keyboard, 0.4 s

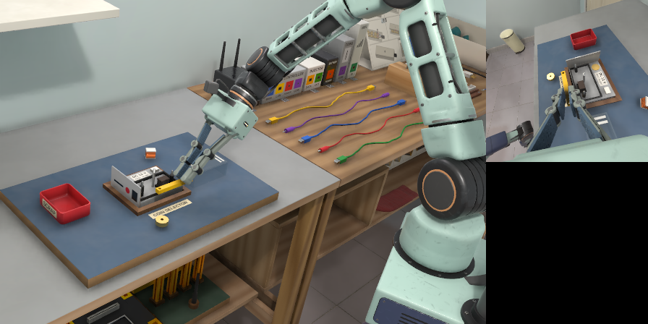R -16 666 1065, -49 72 -49, -71 -1 71, 10. Camera 757, 8 50 86, 99 -15 0

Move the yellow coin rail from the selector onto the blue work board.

> d31 f36 s14 x10
